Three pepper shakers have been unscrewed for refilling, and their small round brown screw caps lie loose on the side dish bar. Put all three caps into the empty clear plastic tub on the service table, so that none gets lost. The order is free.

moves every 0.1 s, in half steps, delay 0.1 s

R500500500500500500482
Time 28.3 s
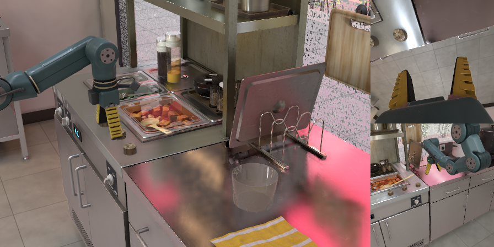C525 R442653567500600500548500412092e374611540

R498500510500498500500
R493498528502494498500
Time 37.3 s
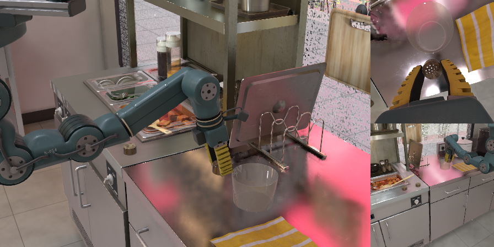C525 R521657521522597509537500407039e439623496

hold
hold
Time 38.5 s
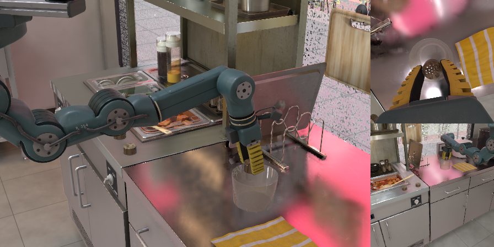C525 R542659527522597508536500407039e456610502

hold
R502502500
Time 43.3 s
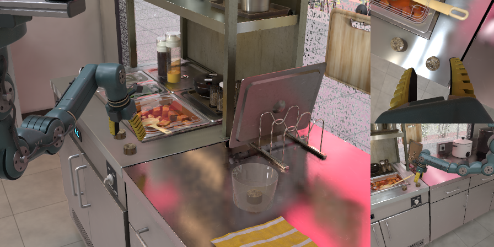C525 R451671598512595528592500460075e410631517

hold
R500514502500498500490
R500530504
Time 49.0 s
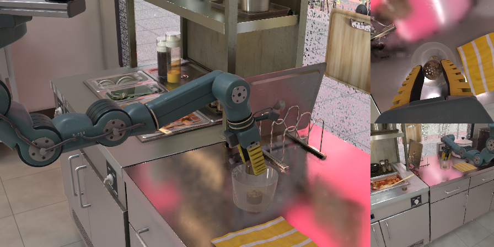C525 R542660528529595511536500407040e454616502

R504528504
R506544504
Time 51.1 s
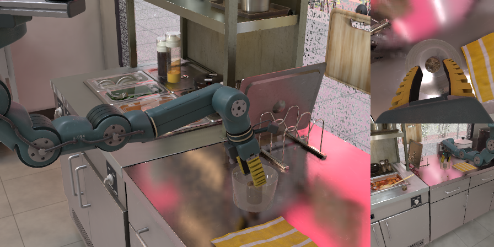C525 R542666529529595511536500407051e454619502

R445432536500486500500
R430458555502482500500
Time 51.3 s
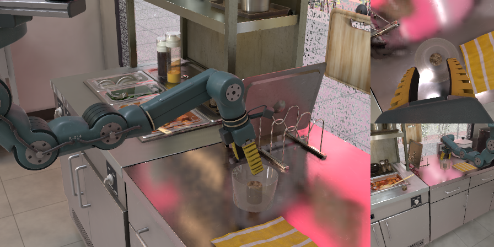C525 R537657531529595512539500408071e452618502

R423480567502482500500
R419496573502480500500
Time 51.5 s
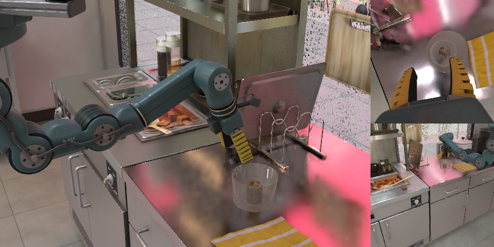C525 R527653540529595516547501412074e444621504

R421502575502480498500
R421504573502480498500
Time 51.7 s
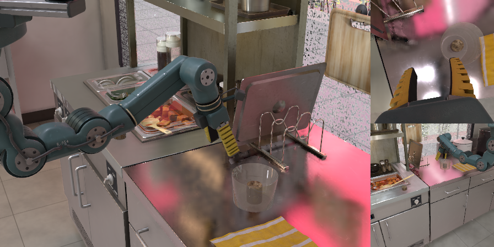C525 R521653546528594518552501414074e442623504

R421504573502478500500
R421504573504478500500
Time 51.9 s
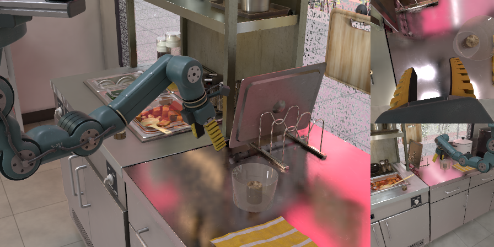C525 R512654554528594521558501419074e436625506

R423504573504478498500
R421504573502480498500
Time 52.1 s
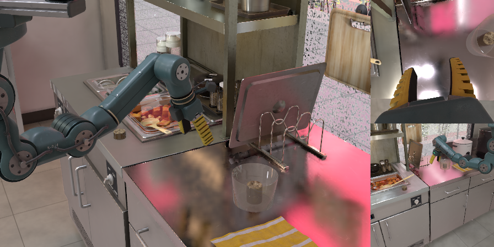C525 R503654562526593524565501424074e432627508

R423504573502480500500
R423504573504478500500
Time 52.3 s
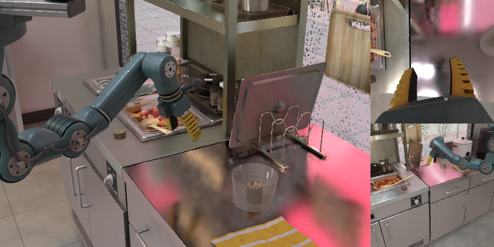C525 R494655570525593526570501429074e427628509

R423504571504478498500
R421504571502480498500
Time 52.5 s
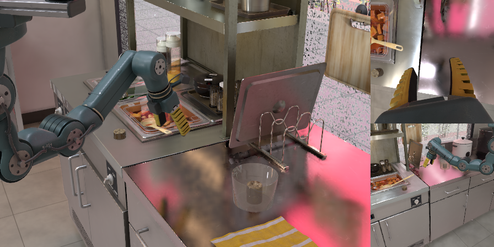C525 R486655578523593530576502435074e424629511

R421504573502480498500
R423504573504478498500
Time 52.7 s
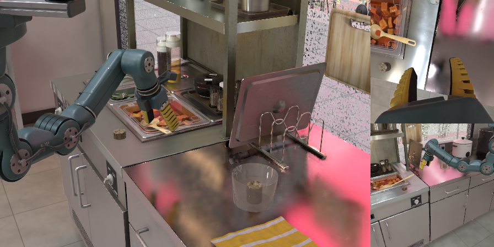C525 R477655586522592532581501441074e420629513

R423504573504478498500
R423504573502480498500
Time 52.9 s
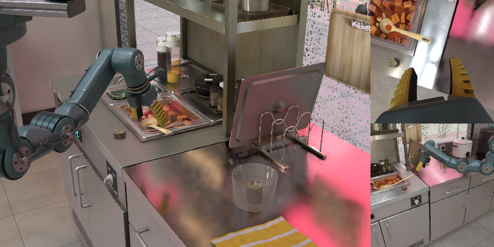C525 R468656594520592535586501448074e417629516

R423506573502482500500
R423512573504482500500
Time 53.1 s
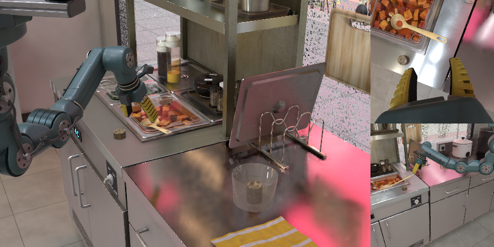C525 R460656602518591536589500455074e414628519

R425518571504480498500
R431530569504478498500
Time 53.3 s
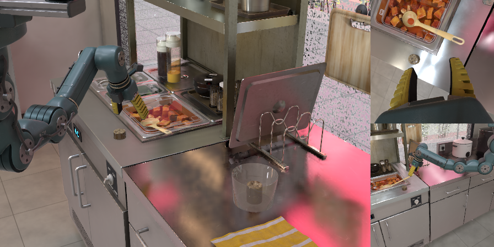C525 R449659612515591539593500463074e410626524

R439540568504478498500
R458548552502484498500e487488524
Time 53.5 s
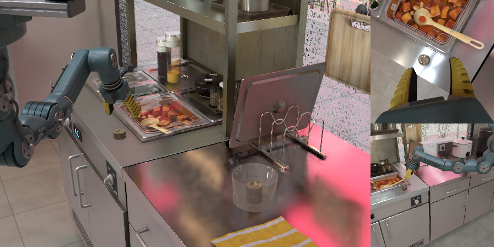C525 R442663620512590541596500471074e408625528

R477548535502494500500
R493538518
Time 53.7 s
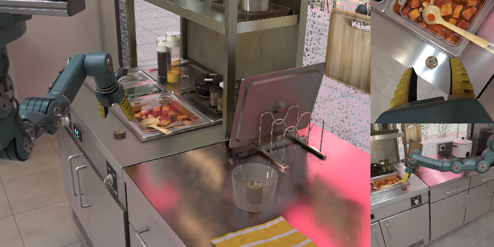C525 R439667624512590541596500474074e407624529

R500526508
hold
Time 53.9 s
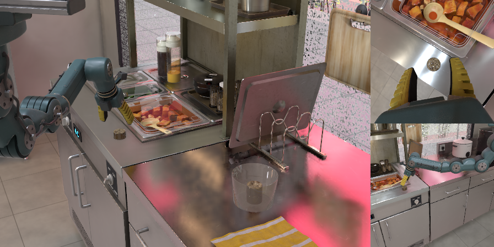C525 R439671625511590542596500474074e406624531

hold
hold
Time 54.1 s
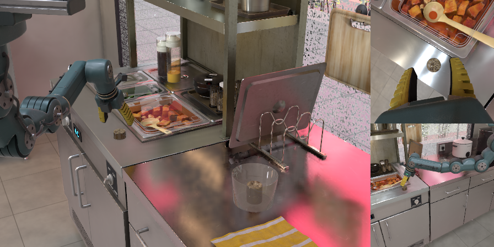C525 R439671626511590542596500474074e406624531

hold
R502514502500500500490
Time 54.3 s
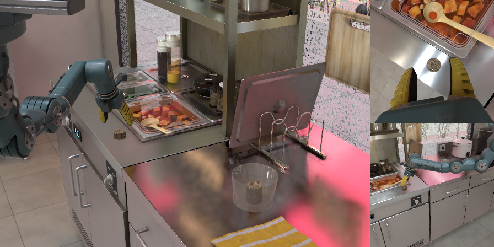C525 R439671625511590542596500474074e406624531

R504530506
R504542508
